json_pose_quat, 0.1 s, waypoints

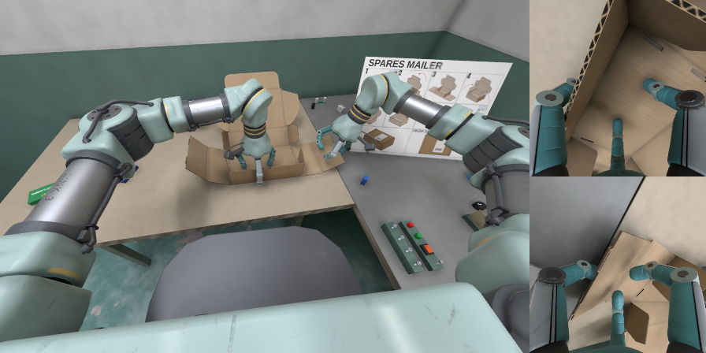R 531 -272 24, -1 37 -93, -5 93 37, 37, tips 0 -27 132, 23 13 133, -23 13 132. L 490 -27 18, -4 -1 -100, 46 89 -3, 82, tips 0 49 147, 42 -24 147, -42 -25 147. Base. Head -6 52. Camera 96 -9 482, 61 -6 -79, -11 -99 0
{"right": {"position": [0.531, -0.272, 0.024], "rotation": [0.002, 0.026, -0.982, -0.187], "gripper": 0.037, "thumb": [0.000, -0.027, 0.132], "index": [0.023, 0.013, 0.133], "middle": [-0.023, 0.013, 0.132]}, "left": {"position": [0.490, -0.027, 0.018], "rotation": [0.017, -0.239, -0.971, 0.011], "gripper": 0.082, "thumb": [0.000, 0.049, 0.147], "index": [0.042, -0.024, 0.147], "middle": [-0.042, -0.025, 0.147]}, "base": [0.000, 0.000, 0.000], "head": [-0.106, 0.906]}

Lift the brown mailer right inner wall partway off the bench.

{"right": {"position": [0.534, -0.242, 0.054], "rotation": [0.006, 0.025, -0.976, -0.217], "gripper": 0.041, "thumb": [0.000, -0.028, 0.132], "index": [0.024, 0.014, 0.133], "middle": [-0.024, 0.013, 0.132]}, "left": {"position": [0.490, -0.025, 0.002], "rotation": [0.034, -0.236, -0.971, 0.009], "gripper": 0.083, "thumb": [0.000, 0.044, 0.147], "middle": [-0.051, -0.020, 0.148]}, "base": [0.000, 0.000, -0.001], "head": [-0.110, 0.906]}
